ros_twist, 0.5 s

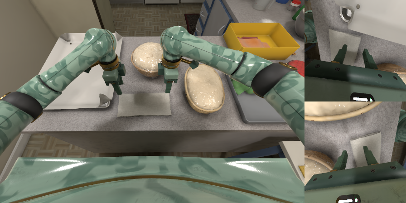R 452 -66 87, -8 1 -100, -100 -4 8, 48. L 445 144 85, -8 -7 -99, 100 3 -8, 48. Base. Head 0 60. Camera 105 0 548, 50 0 -87, 0 -100 0

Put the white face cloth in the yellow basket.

right_twist: {linear: {x: 0.007, y: 0.001, z: -0.091}, angular: {x: 0.00, y: 0.09, z: 0.00}}
right_gripper: {position: 0.048}
left_twist: {linear: {x: 0.009, y: 0.001, z: -0.090}, angular: {x: 0.02, y: 0.08, z: 0.00}}
left_gripper: {position: 0.048}
cmd_vel: {linear: {x: 0.000, y: 0.000}, angular: {z: 0.000}}
head: {pan: 0.00, tilt: 0.00}
